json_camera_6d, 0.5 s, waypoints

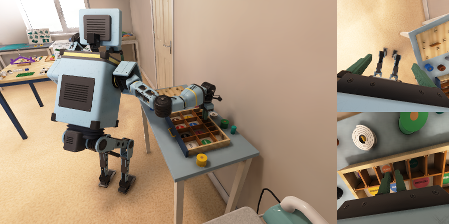R 245 33 1170, 3 84 54, 30 51 -81, 15. L -423 -409 1416, 2 84 54, 95 15 -27, 110. Base. Camera 720, -2 -84 -54
{"right": {"position": [0.245, 0.033, 1.170], "rotation": [0.954, -0.183, 0.238, 0.299, 0.511, -0.806], "gripper": 0.015}, "left": {"position": [-0.423, -0.409, 1.416], "rotation": [0.305, -0.523, 0.796, 0.952, 0.148, -0.267], "gripper": 0.110}, "base": [0.000, 0.000, 0.000]}

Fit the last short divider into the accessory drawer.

{"right": {"position": [0.196, -0.037, 1.193], "rotation": [0.951, -0.189, 0.244, 0.307, 0.510, -0.803], "gripper": 0.024}, "left": {"position": [-0.423, -0.409, 1.416], "rotation": [0.305, -0.523, 0.796, 0.952, 0.149, -0.267], "gripper": 0.110}, "base": [0.000, 0.000, 0.000]}
